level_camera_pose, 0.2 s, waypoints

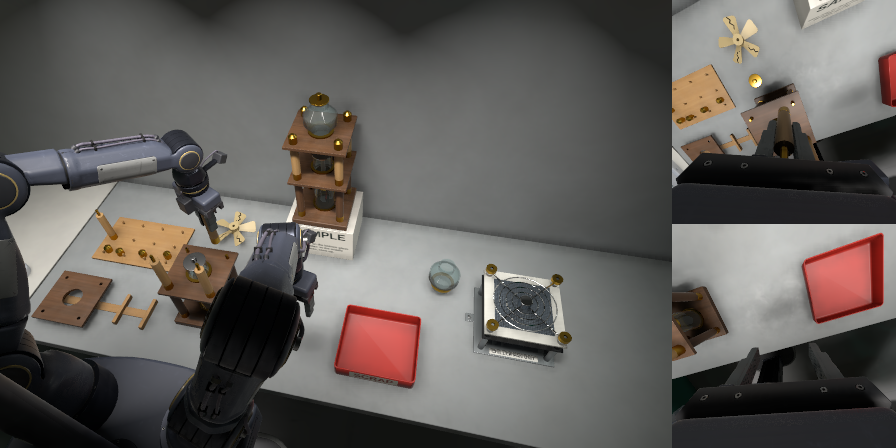R -112 836 477, 0 100 0, 91 0 -41, 70. L -324 791 675, 0 100 0, 78 0 -63, 21. Base. Camera 1887, -2 77 64, 100 2 0
R472709369500600500591500459070 L419698419500600500578500437021 B500500500

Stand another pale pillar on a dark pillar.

L424697416500600500575500434000
